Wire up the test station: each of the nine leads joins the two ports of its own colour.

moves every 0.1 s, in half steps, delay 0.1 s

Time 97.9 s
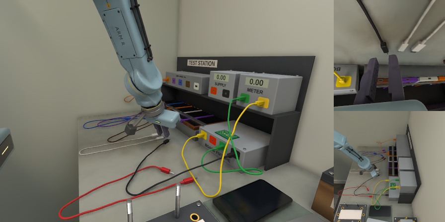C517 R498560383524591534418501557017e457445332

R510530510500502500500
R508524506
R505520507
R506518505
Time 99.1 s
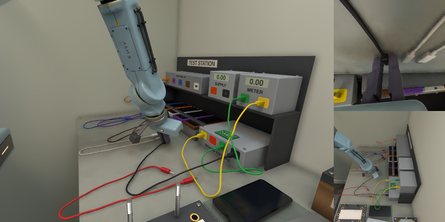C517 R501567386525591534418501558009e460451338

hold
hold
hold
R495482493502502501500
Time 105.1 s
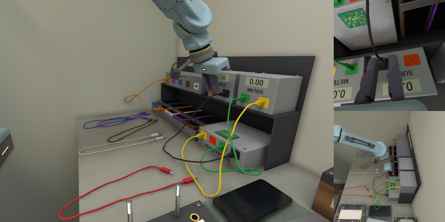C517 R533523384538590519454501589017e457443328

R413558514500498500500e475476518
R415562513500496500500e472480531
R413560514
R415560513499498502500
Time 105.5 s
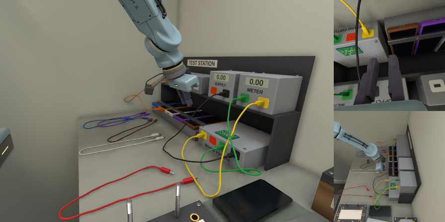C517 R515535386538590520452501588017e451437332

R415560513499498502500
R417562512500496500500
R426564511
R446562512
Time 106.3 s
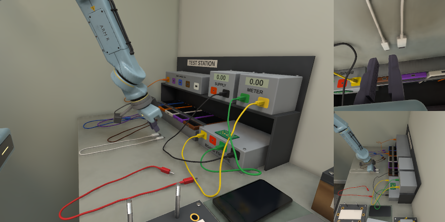C517 R491558391537591521449500586017e437441362

hold
hold
R500500500
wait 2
R505514504
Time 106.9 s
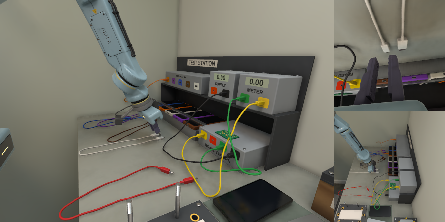C517 R492559392536591521449500586017e438442363

R511526509500502500500
R512530510
R511526509
R509520505
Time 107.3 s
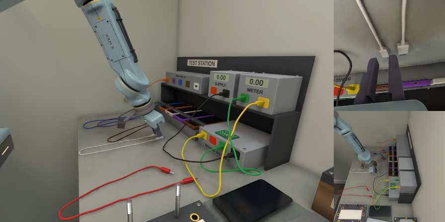C517 R494563393537591521450500587017e440446366

R507516504
R503508503
R500504500
hold
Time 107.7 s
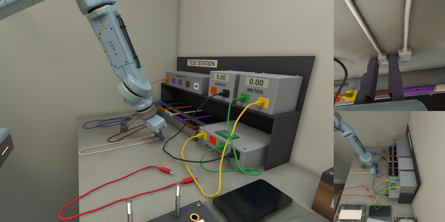C517 R495567394537591521450500587017e441450367

R498500499500500500483
hold
hold
hold
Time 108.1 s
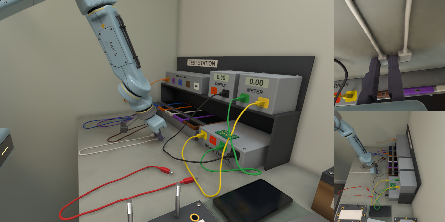C517 R495567394537591521450500587012e441450368

hold
hold
hold
hold
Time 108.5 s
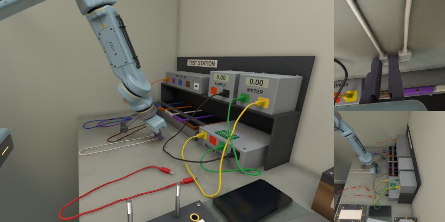C517 R495567394537591521450500587011e441450368

R493480496
R484458494
R477436509500502500500
R476428535
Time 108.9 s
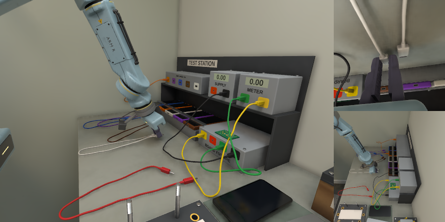C517 R494563393537591521450500587011e439446366

R486446571500504500500
R496472596e501508508
R502500611500504500500e510534532
R506516606500506500500e512548546
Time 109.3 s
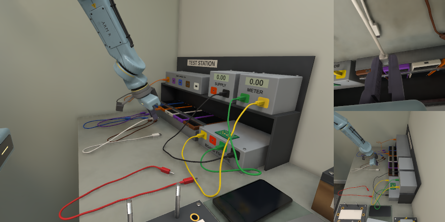C517 R490552407537591520452500588011e435441363

R507526602e512558551
R513528588500502500500e513560544
R520518558e515546526
R521506531e515528510
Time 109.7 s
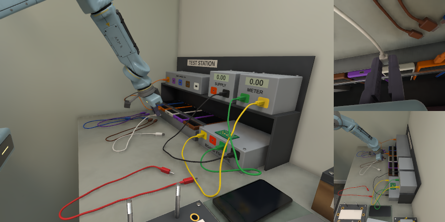C517 R492556428537591518455500589011e438452373

R520500511
R512500505
hold
hold
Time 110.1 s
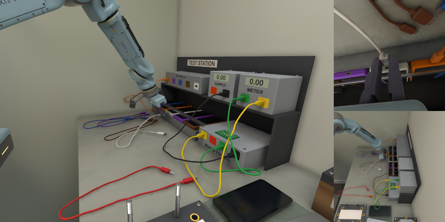C517 R496557432538591519455500589011e441456374

hold
hold
hold
hold
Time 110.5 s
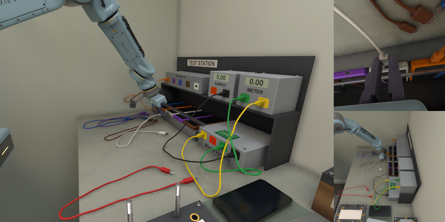C517 R496557432538591519455500589011e441457374

hold
hold
hold
hold
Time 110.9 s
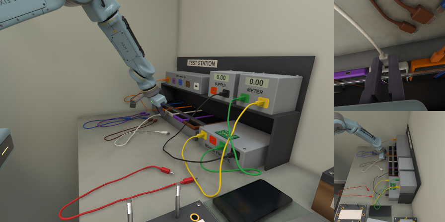C517 R496557432538591519455500589011e441456374

hold
hold
hold
hold
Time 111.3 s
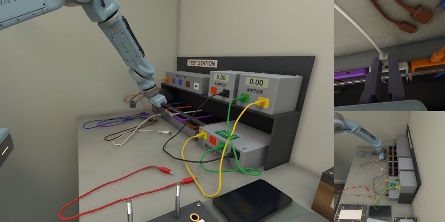C517 R496557432538591519455500589011e441456374

hold
hold
R504498498
R507498498
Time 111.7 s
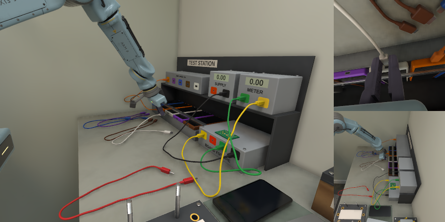C517 R496557432538591519455500589011e441456374

R507498498
R506498499
R507498504
R509500505
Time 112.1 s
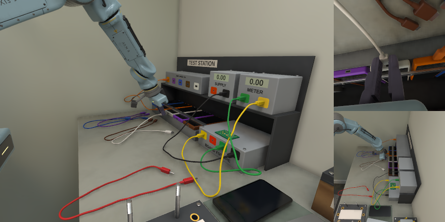C517 R497556432538591519455500589011e442457373

R511502506
R509502505
R512500505
R513502506
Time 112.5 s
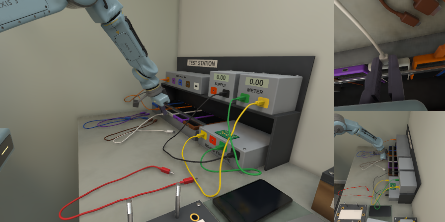C517 R499556433538591519455500589011e443458373

R513502506
R513502506
hold
hold
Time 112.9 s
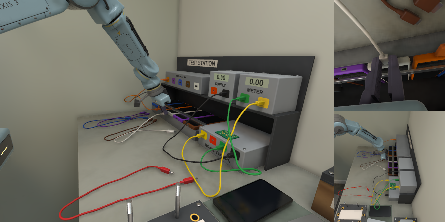C517 R500556433537591518455500590011e444459373

hold
R506502502
R498502499
R497502497501500498500
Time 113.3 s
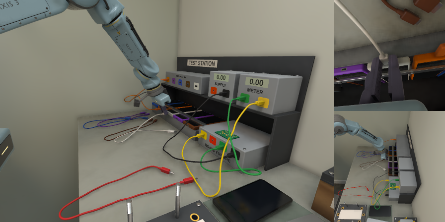C517 R500556433537591518455500589011e444459373

hold
hold
hold
R500500500500500500500
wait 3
R500500500500500500510
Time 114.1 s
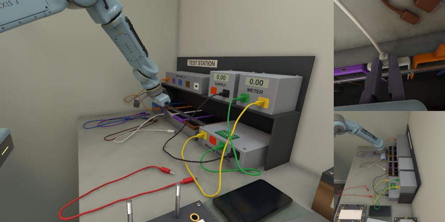C517 R500556433538590519455500589011e443458373

R500500500500500500508
hold
hold
hold
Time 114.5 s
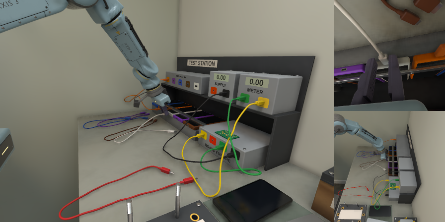C517 R500556433538590519455500589019e443458373

R496500502
R492492501499502502500
R487474497
R486466486500508500500
R493476468500522500500
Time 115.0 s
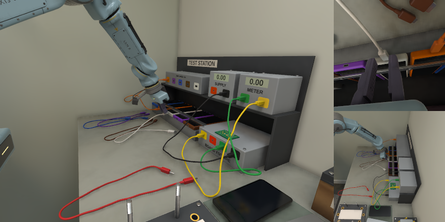C517 R498554433538591518456500590019e442456372

R502488457500532500500
R507498454500536500500
R507504454500536500500
R510508454500536500500
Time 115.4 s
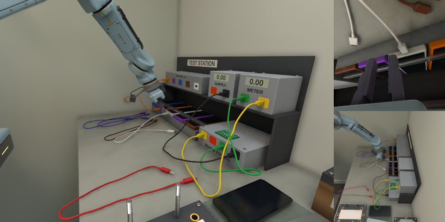C517 R498551424541591509478500598019e437451373

R511510455498538499500
R513512456498538499500
R511514462500536500500
R512520466500534500500
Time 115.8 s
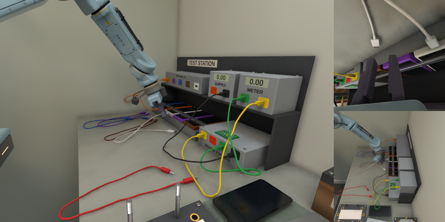C517 R500553414542591498506500600019e434451375

R513524477500528500500
R512526492500518500500
R511522499498510499500
R506516502
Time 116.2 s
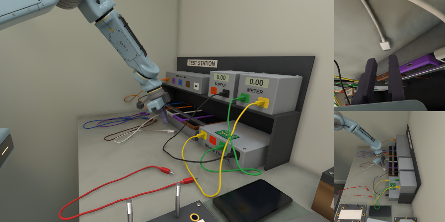C517 R503558410541591490524499597019e435456378

R503508503500502500500
hold
R500500500
hold
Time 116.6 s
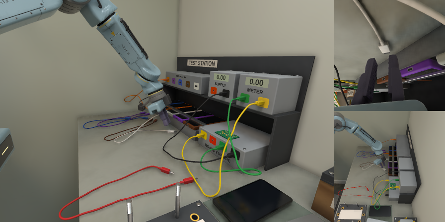C517 R504560410541591489526500597019e436458379

hold
R506512499500498500503
R513524500
R514530499
R511526499
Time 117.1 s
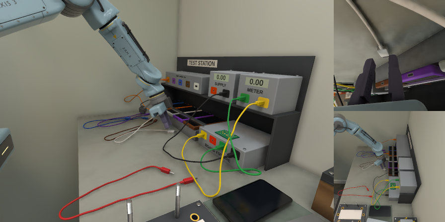C517 R505562411541591490525500597022e437460380

R508522496
R507516498
hold
hold
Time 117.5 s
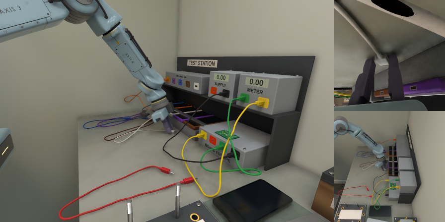C517 R507567410541591490525500597022e439464380

R500500500500500500477
hold
hold
hold
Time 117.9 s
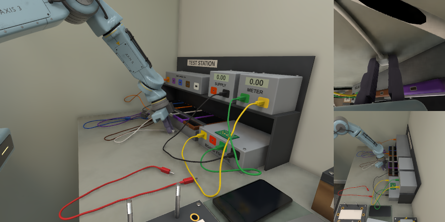C517 R507567410541591490525500597016e439464381

hold
hold
hold
hold
R492480504500498500500
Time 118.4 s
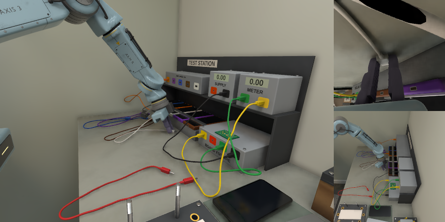C517 R507567410541591490525500597015e439464381

R485456506500492500500
R482428509500482500500e487442469
R488412511499474502500
R505414509499468502500
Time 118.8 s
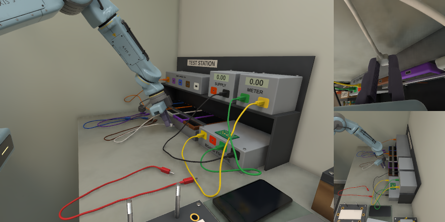C517 R504559411542590493518500598015e437457377

R519424508500462500500
R531436507500462500500
R532438508502462501500
R532440508502462501500
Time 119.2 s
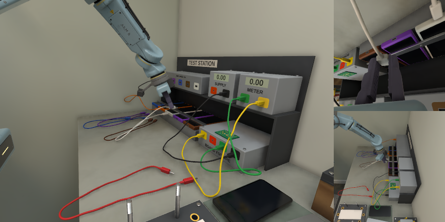C517 R507542413542591503492501600015e439447366

R536438506501462498500
R536444509501464498500
R537452512500468500500
R537468512500478500500
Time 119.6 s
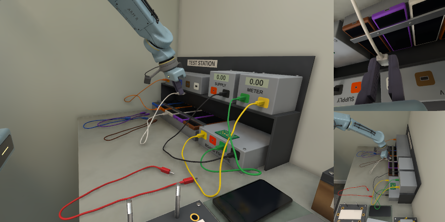C517 R515529415540590515465500594015e445444356

R531486513500490500500
R520498511
R509500505
R502500501
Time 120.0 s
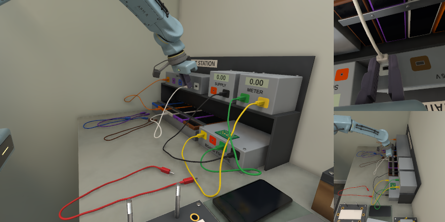C517 R521524417538591518456500590015e449447353

hold
hold
hold
hold
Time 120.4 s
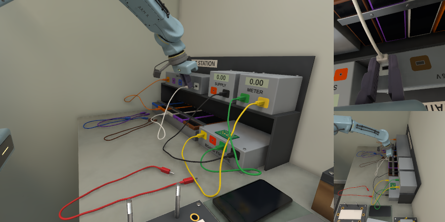C517 R521524417538590518456500590015e450447354

R501500498
R504498498
R507496498
R507498498
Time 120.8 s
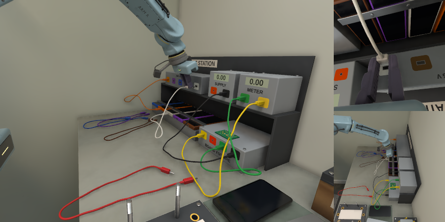C517 R522524417538590518456501590015e450447353

R507500498
R507500501
R509498502
R509498505
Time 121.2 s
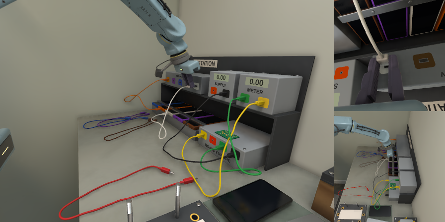C517 R523524417538590518456501590015e450448353

R509500505
R509500505
R509500505
R511500506
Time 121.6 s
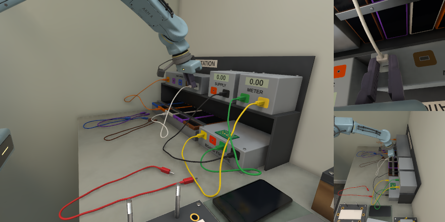C517 R525524417538591518456500590015e452450354

R513500506
R513500506
R513500506501498498500
R515500507
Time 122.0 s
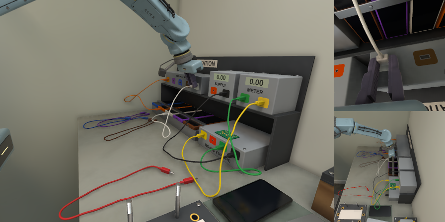C517 R526524418538591518456500590015e452452355

hold
hold
R507502504
R500502500
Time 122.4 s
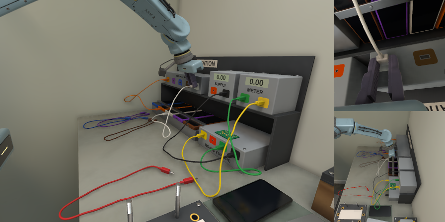C517 R526524418537591518456500590015e453452355

R498500499
hold
hold
hold
R498500499500500500510
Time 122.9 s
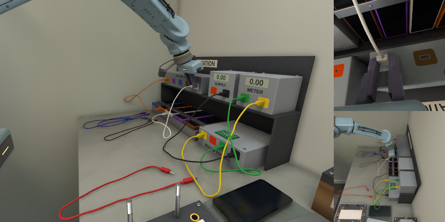C517 R526524418538590519455500589015e452451354

R498500499500500500508
hold
hold
hold
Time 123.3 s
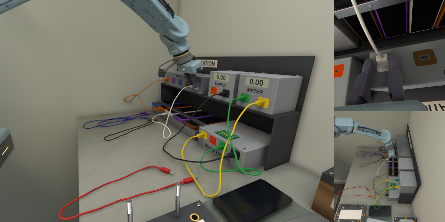C517 R526524418538590519455500589023e452450354

R499500502
R495494503
R486478501
R473470501500494500500
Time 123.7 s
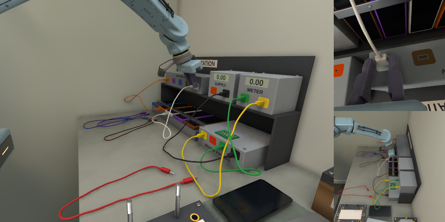C517 R525523418538590519455500590023e452450354

R453490510500480500500
R440518523500468500497
R435540529500462503500
R436546530502460501500
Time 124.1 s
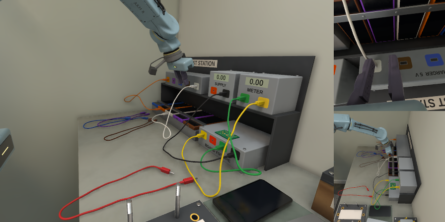C517 R516522421536590524444500583023e448445352

R439550530500460500500
R438548532500462500500
R438548532500460500500
R437550529502460501500
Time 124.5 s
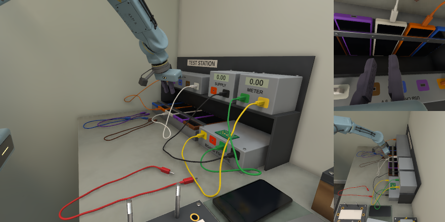C517 R503532427527591533423500563020e450446351

R440554529502462501497
R443564528500464500500
R453578523500472500500e524544518
R469582513500482500500
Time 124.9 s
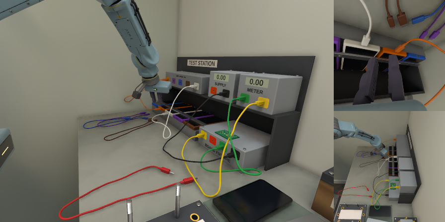C517 R490544434516591539408500538017e453452353

R486564504
R496540502500498500500
R500520500
R500510500
